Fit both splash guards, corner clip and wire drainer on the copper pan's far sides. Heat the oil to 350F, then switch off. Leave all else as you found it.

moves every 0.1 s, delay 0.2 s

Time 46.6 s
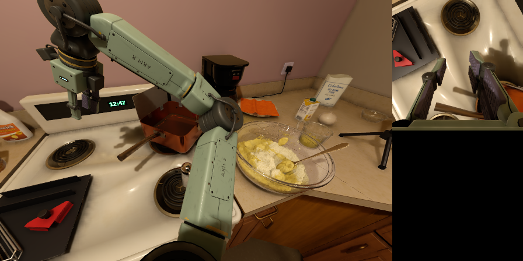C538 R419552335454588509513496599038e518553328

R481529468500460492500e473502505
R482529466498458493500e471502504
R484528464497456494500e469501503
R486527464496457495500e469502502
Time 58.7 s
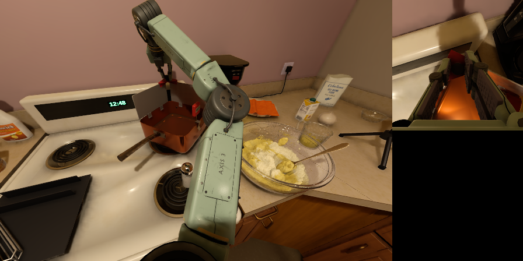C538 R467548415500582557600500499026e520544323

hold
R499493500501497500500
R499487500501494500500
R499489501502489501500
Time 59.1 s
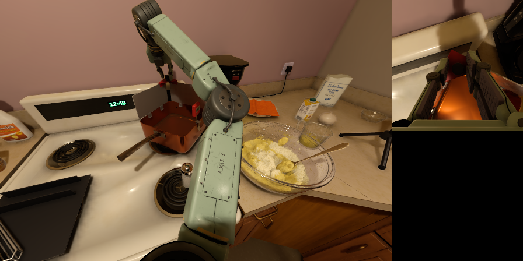C538 R467548415500582557600500499029e520544323

R499496502503484501500
R499501503503481501500
R498500503503480501500
R497499502503481501500
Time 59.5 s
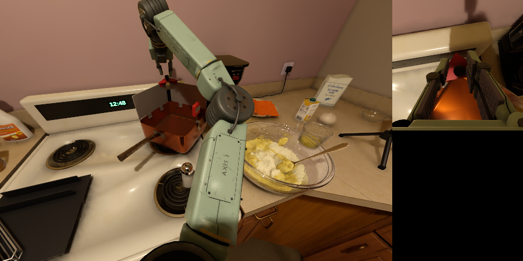C538 R466544416489580559598501518029e522544323

R498500502503481501500
R499500502503481502500
R499500503503480502500
R499501503503482501500
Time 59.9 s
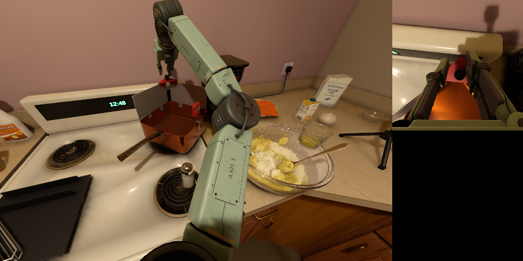C538 R465544417471577557590501544029e527548323

R498503502503485501500
R498508501502490501500
R500512500
R500514500
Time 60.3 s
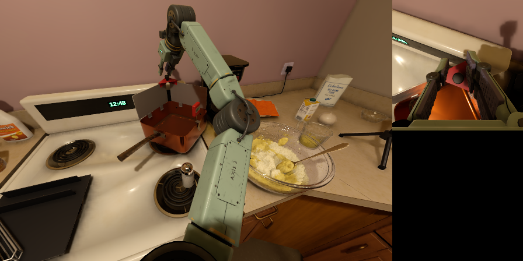C538 R465545418457574551576500565029e529553324

R500512501
R499511501
R499513502
R500511502
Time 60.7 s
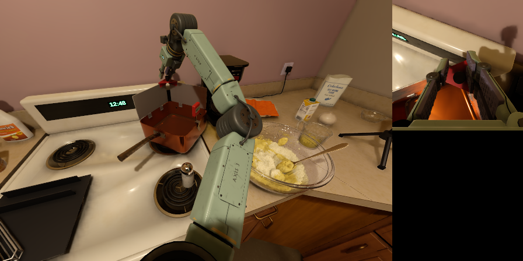C538 R465549418456573551575499566029e531557325

R500509501
hold
hold
R501497500
R501485497497500500511
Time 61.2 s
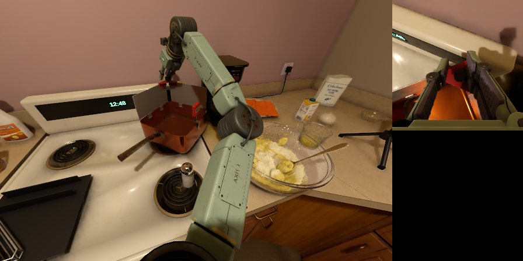C538 R463548421455573552574499567029e531556328

R497471488497499500500
R492465477497498499500
R482478466496497498500e493487497
R474495459494496498500
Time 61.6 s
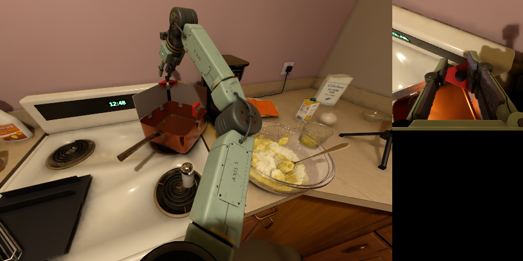C538 R465544416455575549575501567035e530553323

R470505455492496498500
R470505453492495498500
R470505452493495498500
R471505455493495498500
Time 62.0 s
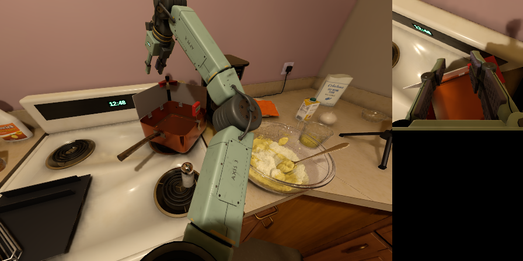C538 R455539400455579541571504570040e528549323

R469506453492495497500
R469505453492495497500
R470506453492494497500
R471507453491494498500
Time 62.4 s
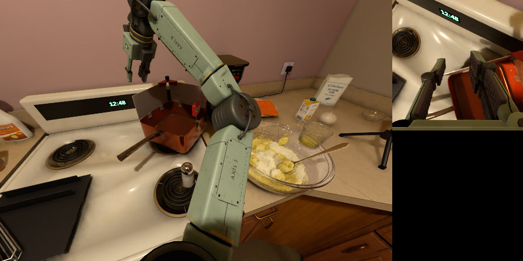C538 R443541380456584530567508574040e527548323

R470508453491494498500
R471508454492495498500e482501506
R472509454492494497500
R471510453491494497500
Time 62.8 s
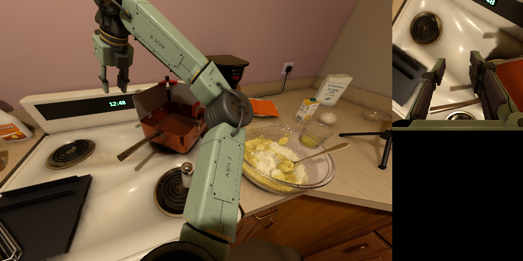C538 R430544361457589517561515578040e522547324

R472510454490494497500
R472511453490494498500
R472511454491494498500
R472511454491494497500
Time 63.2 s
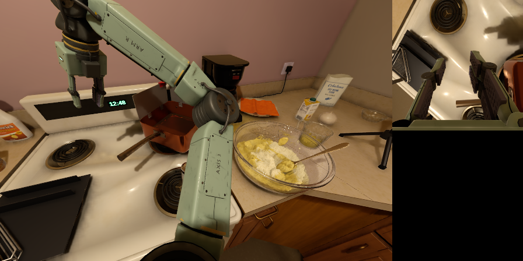C538 R419548341460592503556522580040e514547326

R472511454491494497500
R472512453491494498500
R473513454491494498500
R473514455491494497500
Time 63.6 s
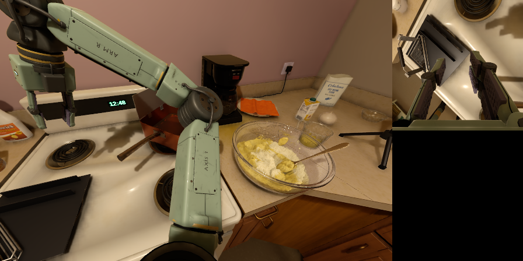C538 R407552322464593488550530581040e503547328

R473515455491494497500
R474516456491494498500
R473519455492495498500e468514502
R474520456492495498500e468515501
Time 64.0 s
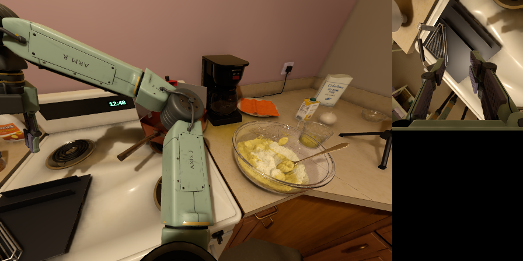C538 R396558303470592473545538581040e491549328

R475520458493495498500
R477519461493496498500
R481516469494497499500
R487511480496498500500
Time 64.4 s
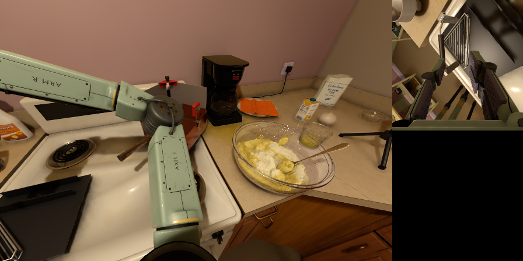C538 R385567284475589461540546580040e478554328

R494505490498499500500
hold
hold
hold
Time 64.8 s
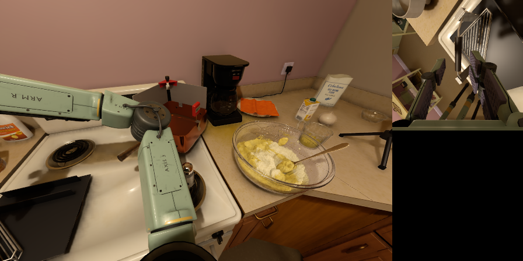C538 R379571274478587455538550578040e471556327

hold
R498508497
R496516494
R494521492500501500500
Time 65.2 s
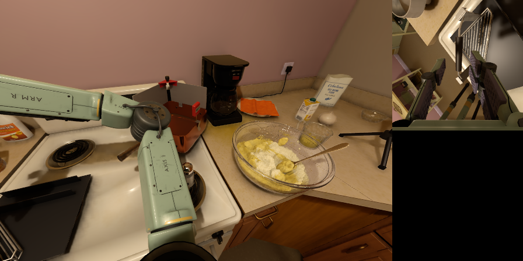C538 R379572274478587455538550578040e471557327

R494520491
R496517492
R497512495
R498506497
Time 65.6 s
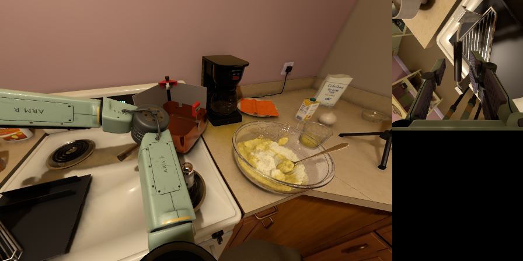C538 R377580271478587455539550578040e470559328

hold
hold
R501499500500501500460
hold
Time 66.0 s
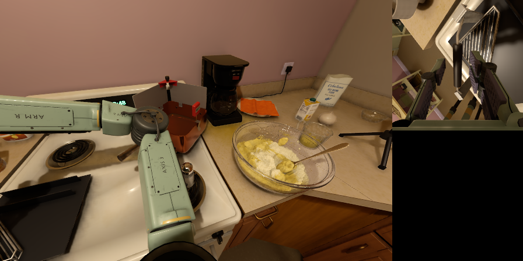C538 R376582270478587455539550578040e469561328

R500500500500500500500
hold
hold
hold
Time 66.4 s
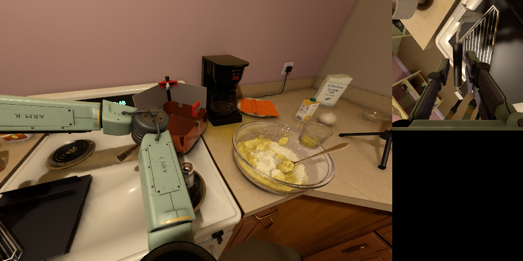C538 R376582270477587455539550577022e469561328

hold
hold
hold
hold
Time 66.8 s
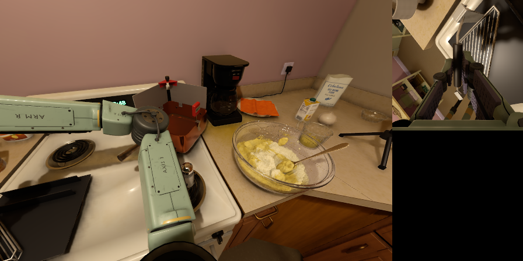C538 R376582270477587455539550577013e469561328

R500488500500501500500
R500475501500503500500
R501460501500505500500
R502451501500507500500
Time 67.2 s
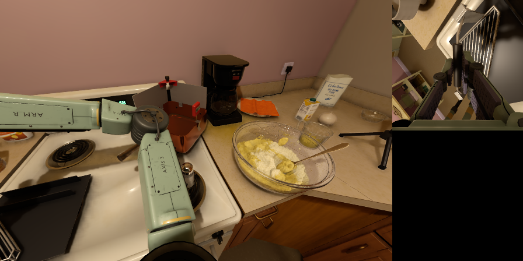C538 R376579270477587455540550577013e469560328

R506448505500510500500
R510451510500513500500e510481495
R516462517500516501500e515492501
R520475522500518501500e526495505
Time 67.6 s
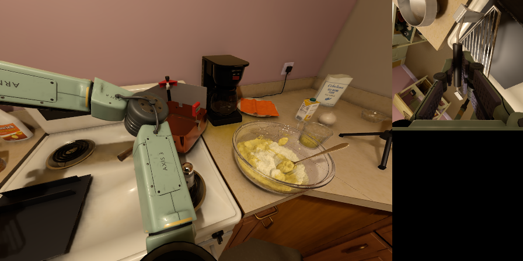C538 R378560271472587459549550572013e470549324

R523487525500519500500e535494506
R526491526500520500500
R526495526500519499500e537498505
R525495526500519499500e529506506
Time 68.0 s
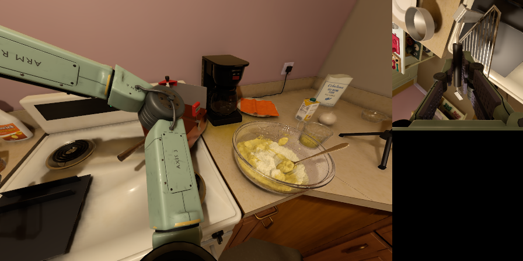C538 R387550281462587468566550556013e480545325

R525495527500519500500e528505504
R525495526500519500500e532501501
R526495526500519500500
R528495527500519500500
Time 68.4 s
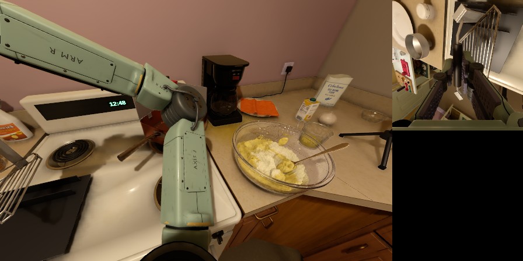C538 R397548292454586480579550536013e495546327

R529497530500519499500
R530497530500519499500
R532498533500520500500
R533499533500519500500
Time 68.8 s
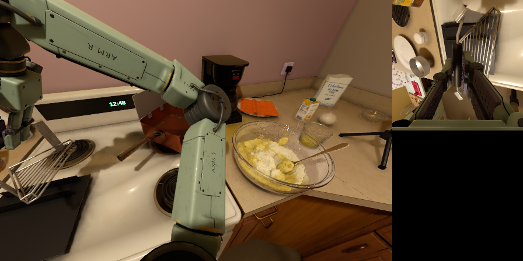C538 R409546303450587493586550513013e510545326

R534499534500519500500e533503491
R535500535500519500500
R535500535500520500500
R536500535500520499500
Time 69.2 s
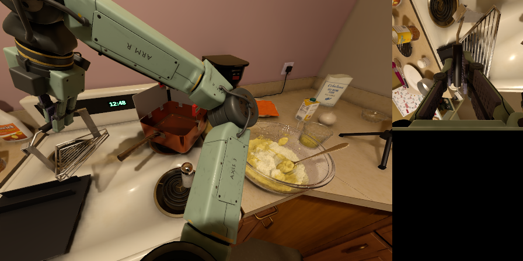C538 R422546317450586507586551489013e525545322

R535499535500519499500
R535499535500519500500e524503488
R535499535500519500500
R536500535500520500500
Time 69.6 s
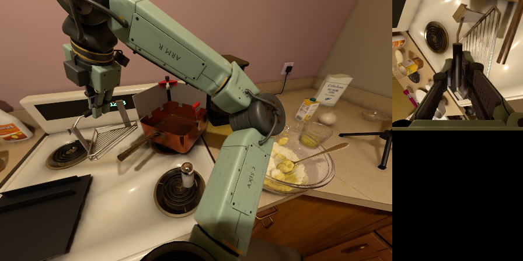C538 R437546332454587520579550465013e538546316

R536500535500520500500
R535500536500520500500
R534499537500519500500
R532499540500519499500
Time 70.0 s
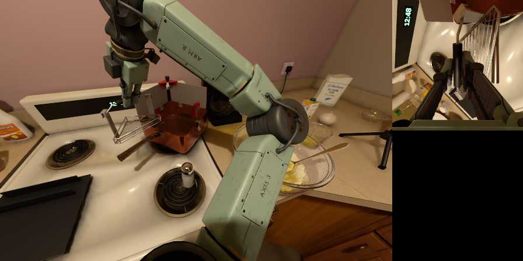C538 R452546347461586532566550444013e547546311

R529500543500518499500e502497496
R526500548501517500500
R521500551501516500500
R517500552501515500500
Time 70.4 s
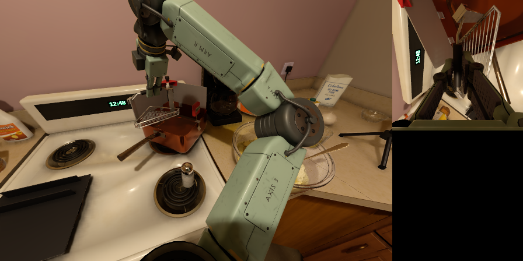C538 R465546364472587541549550428013e550544307

R512500551501513500500
R510500548501511500500
R508500537501509500500
R505500524501506500500
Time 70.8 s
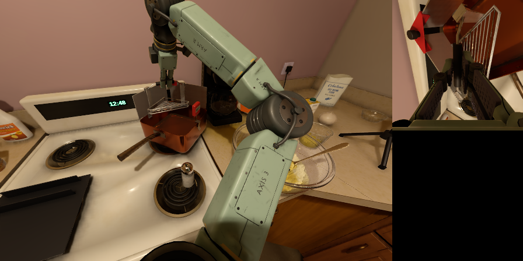C538 R472546386480587546533550420013e545542310

R502499513
hold
hold
hold
